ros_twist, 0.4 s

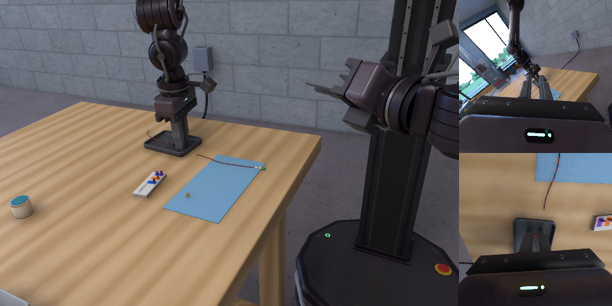R 380 -425 17, 0 0 -100, 99 17 0, 12. L 457 -85 218, -45 -89 -4, -69 37 -62, 14. Camera 964 69 390, -74 -47 -48, -50 86 -7

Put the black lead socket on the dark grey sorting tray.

right_twist: {linear: {x: 0.001, y: 0.000, z: 0.025}, angular: {x: 0.00, y: 0.00, z: 0.00}}
right_gripper: {position: 0.012}
left_twist: {linear: {x: 0.000, y: 0.000, z: 0.000}, angular: {x: 0.00, y: 0.00, z: 0.00}}
left_gripper: {position: 0.014}
